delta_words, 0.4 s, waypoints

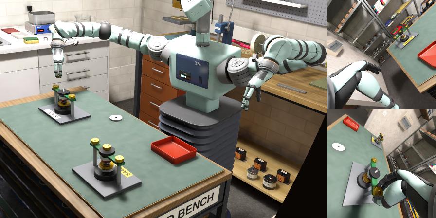R -428 600 1706, 0 100 0, 7 0 -100, 20, tips 12 24 104, 20 56 105, 5 57 105. L 333 485 1225, 0 100 0, 65 0 76, 81, tips 13 10 103, 18 -89 104, 3 -90 105. Camera 767, 3 40 92, 100 -7 0

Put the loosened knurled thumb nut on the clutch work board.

R left 12 down 34 away 30 cw 17 close 15t500510497i500496499m500493498 L right 0
